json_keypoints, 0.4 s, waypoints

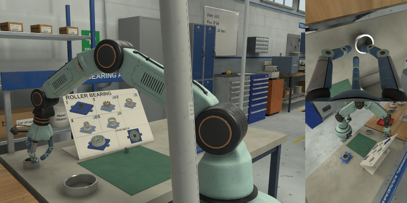R 658 224 928, 26 9 -96, 72 -68 13, 28, tips 0 -22 146, 19 11 147, -19 11 147. Base. Camera -396 603 1327, 71 -68 -17, -69 -72 1
{"arm": {"points": [627.2, 213.7, 1043.5, 640.9, 240.8, 924.9, 675.8, 208.1, 931.3], "thumb": [0.0, -22.1, 146.5], "index": [19.1, 11.1, 146.7], "middle": [-19.2, 10.9, 146.6]}, "base": [0.0, 0.0, 0.000]}

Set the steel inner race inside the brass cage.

{"arm": {"points": [626.6, 214.1, 1021.1, 640.4, 241.1, 902.5, 675.2, 208.5, 908.9], "thumb": [0.0, -21.5, 146.6], "index": [19.5, 10.8, 146.8], "middle": [-19.5, 11.0, 146.7]}}
